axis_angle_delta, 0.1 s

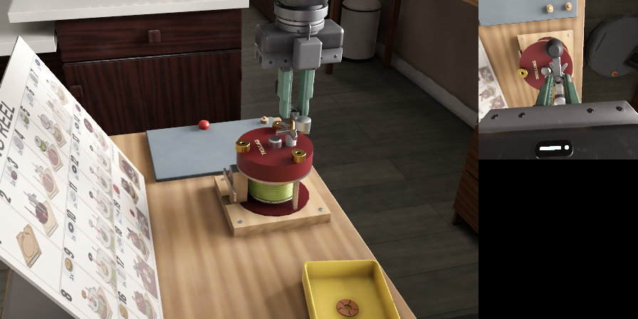R 546 111 169, 0 0 -100, -90 -45 0, 17. Camera 480 811 515, 17 -83 -53, -98 -21 1

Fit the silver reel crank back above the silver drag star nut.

position: 0.0 0.1 -0.3; rotation: -0.11 0.10 0.99 0.2; gripper: 0.0
